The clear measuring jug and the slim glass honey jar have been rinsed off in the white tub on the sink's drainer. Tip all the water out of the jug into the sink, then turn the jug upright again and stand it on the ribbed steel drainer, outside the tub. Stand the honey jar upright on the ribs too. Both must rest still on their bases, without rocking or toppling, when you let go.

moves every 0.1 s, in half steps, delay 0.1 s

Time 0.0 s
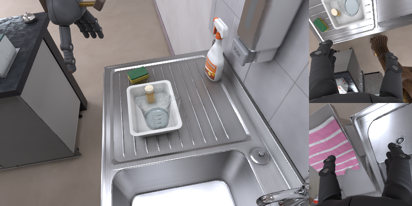C551 R478655159500600500517500599126t500425645i523574647m500574647r477574647e399626172 L441575364500600500483500401126t500576645i523426647m500426647r477426647e356529374

hold
Lt500502499i500498499m500498499r500498499
Lt500510494i500490495m500490495r500490495
Lt500519487i500480489m500480489r500480489
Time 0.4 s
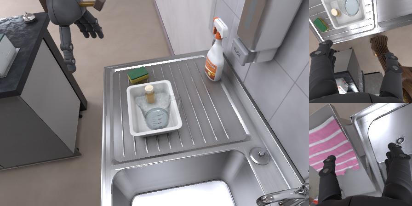C551 R478655159500600500516500599126t500425645i523574647m500574647r477574647e399626172 L441575364500600500483500401126t500578644i523423645m500423645r477423645e356529374

Lt500524482i500478486m500478486r500478486
Lt500520484i500481486m500481486r500481486
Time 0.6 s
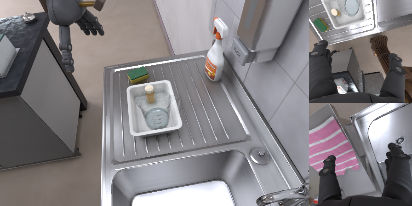C551 R478655159500600500516500599126t500425645i523574647m500574647r477574647e399626172 L441575364500600500483500401126t500590636i523409638m500409638r477409638e356529374

hold
hold
